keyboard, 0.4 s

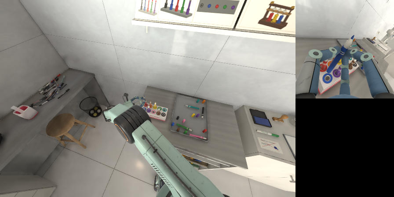R -31 589 432, 86 10 51, 50 7 -86, 7, tips 0 -19 146, 3 6 145, -8 5 143. Base. Camera 787, 0 79 61, 100 0 0

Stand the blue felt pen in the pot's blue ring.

> a3 f9 s1 k1 q2 l5 x7
